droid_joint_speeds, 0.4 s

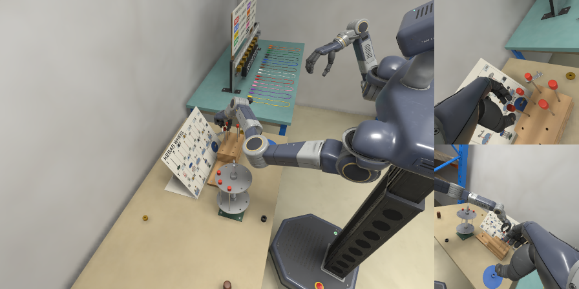R joints 85 67 -34 109 116 -102 -2, 333 -292 1232, 0 42 -91, 79 55 26, 50, tips 15 14 124, 21 80 125, 4 79 126, -12 80 122, -28 82 109. L joints 1 71 -77 47 47 -55 36, 671 -34 946, 0 0 -100, -96 26 0, 26, tips 15 -27 124, 24 -68 125, 7 -69 125, -10 -40 66, -21 -40 59. Torso joints 645. Base. Camera 165 760 1753, 41 -58 -71, -84 -55 -4

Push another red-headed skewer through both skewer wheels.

[0.00, 0.00, 0.00, 0.00, 0.00, 0.00, 0.00, 0.48, 0.000, 0.000, 0.000, 0.000, 0.000, 0.000, 0.000, 0.000, 0.000, 0.000, 0.000, 0.000, 0.000, 0.000, 0.000, -0.02, -0.02, -0.01, -0.04, -0.01, 0.04, 0.00, 0.69, 0.000, 0.000, 0.000, -0.003, -0.002, 0.000, 0.000, 0.000, 0.000, 0.000, 0.000, 0.000, 0.000, 0.000, 0.000, 0.000, 0.000, 0.000, 0.000]
